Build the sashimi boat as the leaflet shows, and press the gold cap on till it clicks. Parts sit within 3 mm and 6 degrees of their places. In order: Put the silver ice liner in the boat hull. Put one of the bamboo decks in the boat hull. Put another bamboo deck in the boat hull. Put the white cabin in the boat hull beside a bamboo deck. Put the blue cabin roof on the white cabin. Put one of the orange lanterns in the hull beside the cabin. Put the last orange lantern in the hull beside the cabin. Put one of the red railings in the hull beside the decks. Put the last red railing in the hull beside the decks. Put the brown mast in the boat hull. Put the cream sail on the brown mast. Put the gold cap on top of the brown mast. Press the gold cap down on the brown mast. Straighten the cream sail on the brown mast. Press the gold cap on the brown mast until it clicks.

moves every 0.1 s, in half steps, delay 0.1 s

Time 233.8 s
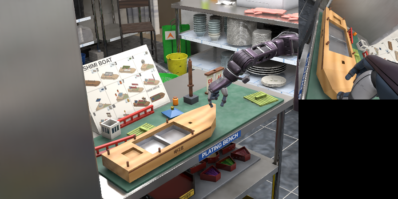C525 R560684621497600504400498493017t513519604i513560606m506536562r491534556l482533550e637640659

R577496561486536498500
R577494561486536501500
R576494563485536502500
R573494566485536502500
R572494570485536502500
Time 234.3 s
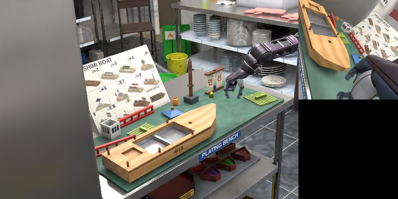C525 R581683637496599491404498527017t513519604i513560606m506536562r491534556l482533550e668636661

R572496570486536504500
R570496571488534505500
R568496574486534506500
R566496579488536508500
R565498583488536508500
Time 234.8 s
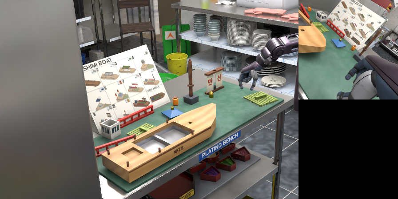C525 R596682653488598482414499551017t513519604i513560606m506536562r491534556l482533550e686631656

R563498586489534506500
R560498589490534508500
R560500592489534509500
R559506593491532510500
R554528586492530509500
